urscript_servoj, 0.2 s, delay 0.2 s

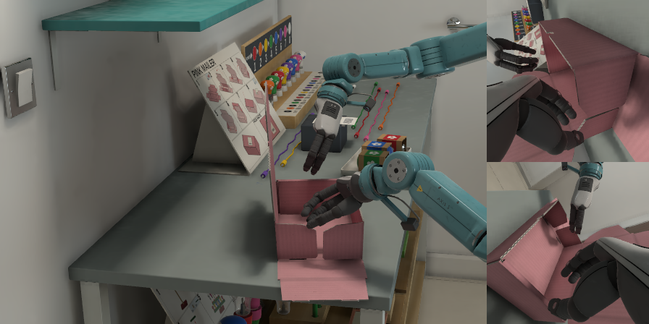R joints 67 41 -68 98 83 -52 -53, 524 -100 119, 37 7 -93, -5 100 5, 37, tips 16 20 124, 21 73 125, 4 73 125. L joints 14 28 -32 122 13 -50 -49, 499 128 86, 80 19 -57, -24 97 -1, 21, tips 14 -29 124, 21 -65 125, 4 -66 125. Torso joints 322. Base. Camera 331 1531 653, 20 -93 -30, -98 -20 -3
servoj([1.1661, 0.7197, -1.1833, 1.7122, 1.4539, -0.9034, -0.9186]) # right
rq_move(156) # right
set_thumb([0.016, 0.020, 0.124]) # right
set_index([0.021, 0.073, 0.125]) # right
set_middle([0.004, 0.073, 0.125]) # right
servoj([0.2463, 0.4877, -0.5504, 2.1328, 0.2291, -0.8662, -0.8636]) # left
rq_move(199) # left
set_thumb([0.014, -0.029, 0.124]) # left
set_index([0.021, -0.065, 0.125]) # left
set_middle([0.004, -0.066, 0.125]) # left
set_torso([0.322])
set_base([0.000, 0.000, 0.0000])

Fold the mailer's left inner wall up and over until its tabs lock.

servoj([1.2012, 0.6177, -1.2123, 1.7080, 1.2880, -0.9618, -0.4465]) # right
rq_move(157) # right
set_index([0.021, 0.072, 0.126]) # right
servoj([0.3100, 0.5128, -0.5272, 2.2094, 0.3581, -1.0429, -0.8200]) # left
rq_move(192) # left
set_thumb([0.015, -0.027, 0.124]) # left
set_index([0.021, -0.066, 0.125]) # left
set_base([0.000, 0.000, -0.0003])
